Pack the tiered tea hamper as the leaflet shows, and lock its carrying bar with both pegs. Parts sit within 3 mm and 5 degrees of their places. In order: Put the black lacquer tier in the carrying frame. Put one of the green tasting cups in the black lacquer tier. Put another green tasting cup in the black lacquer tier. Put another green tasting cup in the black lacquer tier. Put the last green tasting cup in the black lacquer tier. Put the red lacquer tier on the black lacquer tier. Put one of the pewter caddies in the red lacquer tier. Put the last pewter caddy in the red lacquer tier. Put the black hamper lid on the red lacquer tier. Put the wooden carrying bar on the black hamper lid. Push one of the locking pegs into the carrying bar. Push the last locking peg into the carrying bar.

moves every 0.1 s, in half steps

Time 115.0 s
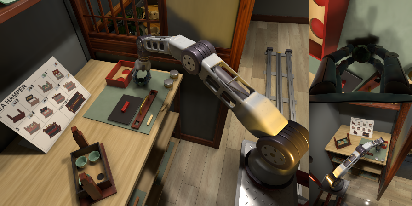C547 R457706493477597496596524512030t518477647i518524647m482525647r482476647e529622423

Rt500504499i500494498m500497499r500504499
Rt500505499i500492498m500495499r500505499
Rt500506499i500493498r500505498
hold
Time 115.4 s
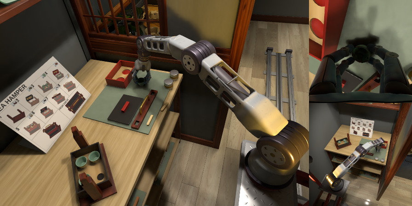C547 R457706493477597496596524512029t518478647i518523647m482524647r482477647e529622423

hold
R498486498
R498460496500498500500
R493446476500490500500
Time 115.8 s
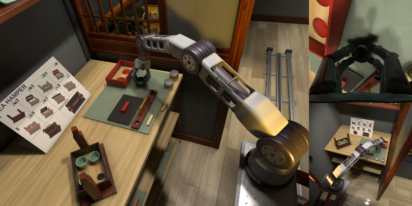C547 R457702492477597496596524513029t518478647i518523647m482524647r482477646e529621422

R485452442500480500500
R476466415500472500500
R474476403500466500500
R472486401500464498500
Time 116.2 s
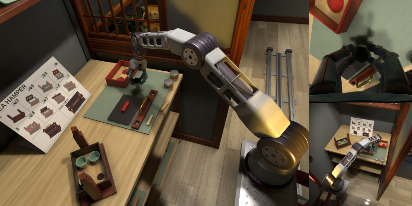C547 R452693473478597491591524534029t518478647i518523647m482524647r482477646e528606410

R472488399500462498500
R472488401500462500500
R474488403500464500500
R474488403498464500500
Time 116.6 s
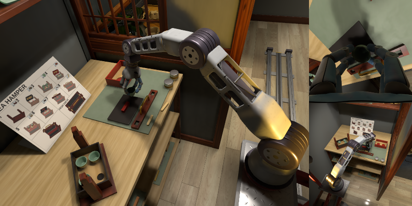C547 R447691454481597487580523556029t518478647i518523647m482524647r482477646e526599402

R474488405498464500500
R472488405500464500500
R472490405500462500500
R474490405500462500500
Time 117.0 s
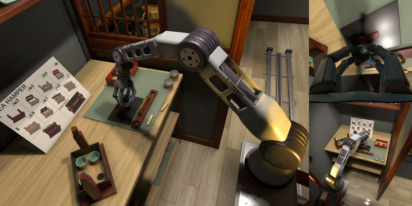C547 R441689433485597482561523576029t518478647i518523647m482524647r482477646e523594393

R474490405498464498500
R472488403498464498500
R472488403500464500500t500504499i500494499m500494498
R472490401500464500500
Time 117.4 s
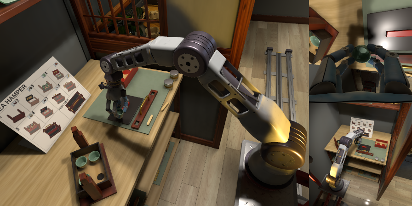C547 R436686412492597479539523589029t518478647i518523647m482524647r482477646e520592383

R472492401500464500500
R472492399498464500500
R472490399498464500500
R472492399500464500500
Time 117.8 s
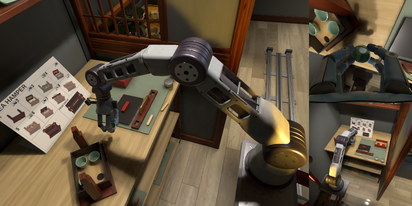C547 R430684389498597477513523596029t519478647i518523647m482524646r482477646e515592373

R472490399500464500500
R472494399500464500500
R472496399500464500500
R472496399498464500500
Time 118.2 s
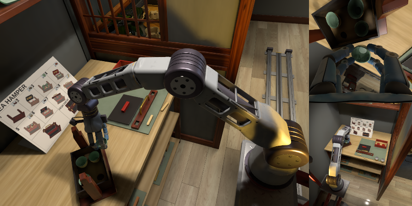C547 R424683367504597478486522596029t519478647i518523647m482524646r482477646e510594362

R472500399498464500500
R478516412500470500500
R487536432500480500500
R497550458500488500500
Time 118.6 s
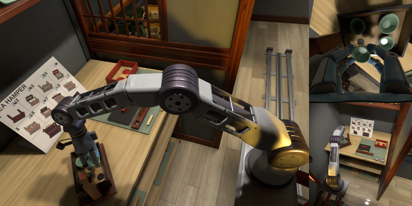C547 R420687348509597479465523591029t519478647i518523647m482524646r482477646e505599353

R504550478
R504536492
R502516498
hold
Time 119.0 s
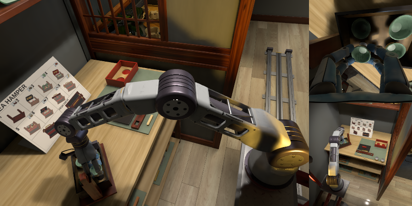C547 R420694345510597479463523590029t519478647i518523647m482524646r482477646e503601351

hold
hold
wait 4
R502514498
R504528494
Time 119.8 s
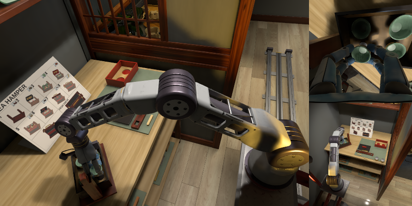C547 R421696345509597479463523590029t519478647i518523647m482524646r482477646e503602351

R504532494
R502524498
R500520500
R500518500
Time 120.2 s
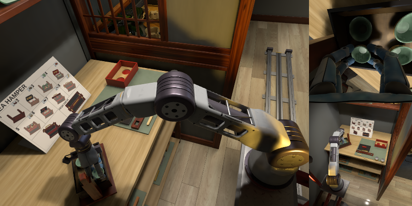C547 R421701345509597479463523590029t519478647i518523647m482524646r482477646e502603351

R500512500
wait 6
Rt500502499i500497499m500498499r500502499
Rt499500500i500499500m500499500r500501500
Rt500499500i500501500m500501500r500499500
Ri500501500
Rt500499500i500501500m500501500r500499500
Rt500499500i500502500m500502500r500499500
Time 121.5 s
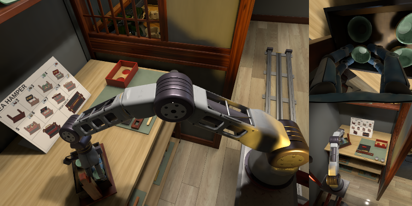C547 R421702345509597479463523590032t518476647i518524647m482525646r482475646e502604351

Rt500494500i500505500m500505500r500495500
Rt500494500i500506500m500506500r500494500
Rm500504500
Ri500502499m500501500r500498500
hold
